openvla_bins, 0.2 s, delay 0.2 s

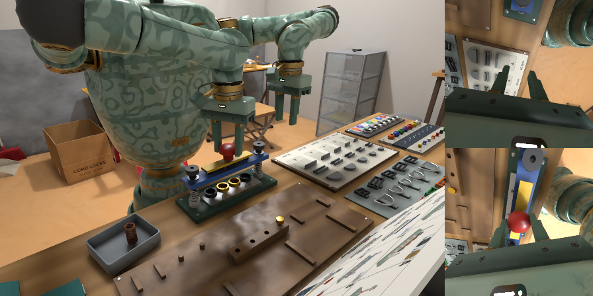R 13 1 638, 2 90 43, -88 -19 44, 42. L 174 -82 761, 3 91 42, -60 -32 74, 38. Base. Camera 1199, -2 -90 -43

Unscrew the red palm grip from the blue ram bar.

128 128 128 127 52 92 75 128 128 128 128 128 128 88 128 128 128
